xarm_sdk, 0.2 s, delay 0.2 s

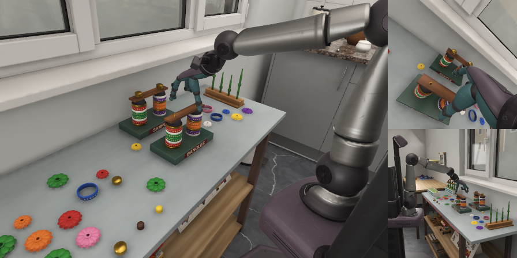R 505 191 175, 0 2 -100, 94 33 1, 96, tips 15 -12 123, 24 104 125, 6 106 126, -10 40 66, -21 40 59. Base. Camera -120 596 536, 69 -49 -53, -54 -84 8
arm.set_servo_cartesian([505.4, 191.4, 174.8, 179.4, -0.9, 109.2])
arm.set_gripper_position(850)
arm.move_thumb(15.0, -11.6, 123.2)
arm.move_index(23.8, 104.4, 124.8)
arm.move_middle(6.2, 106.0, 125.6)
arm.move_ring(-9.7, 40.4, 65.9)
arm.move_little(-21.2, 39.6, 59.1)
base.move(0.0, 0.0, 0.0)

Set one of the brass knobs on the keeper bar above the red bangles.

arm.set_servo_cartesian([491.9, 234.8, 178.3, 179.6, -0.9, 113.3])
arm.set_gripper_position(708)
arm.move_thumb(14.8, 3.8, 124.9)
arm.move_index(23.7, 90.1, 126.1)
arm.move_middle(6.2, 92.6, 125.5)
arm.move_ring(-9.7, 40.5, 65.2)
arm.move_little(-21.8, 39.7, 59.3)
